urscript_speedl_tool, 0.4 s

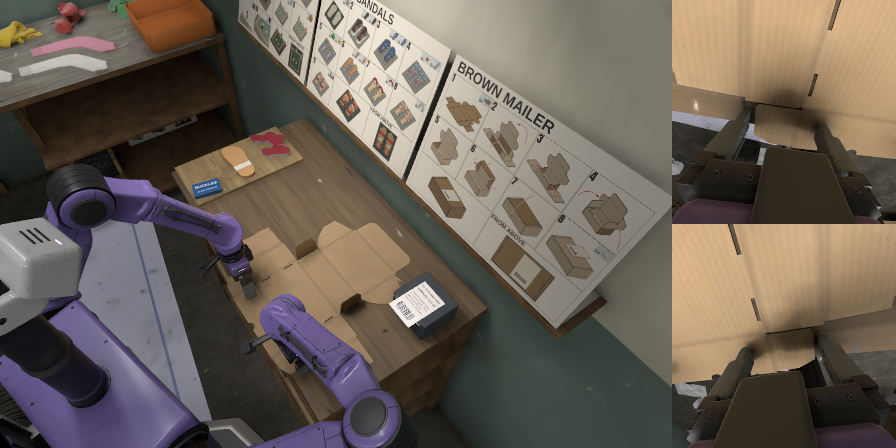R -124 1049 439, -3 100 5, 58 5 -81, 94. L -267 1048 641, 3 100 -5, 58 -5 -81, 94. Base. Camera 1884, -1 78 62, 100 1 0

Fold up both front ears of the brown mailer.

speedl(in_tool([0.001, -0.025, 0.004, 0.00, -0.01, 0.00]), a=5) # right
rq_move(0) # right
speedl(in_tool([-0.001, 0.027, 0.004, 0.01, 0.00, 0.00]), a=5) # left
rq_move(0) # left
set_base([0.000, 0.000, 0.000])
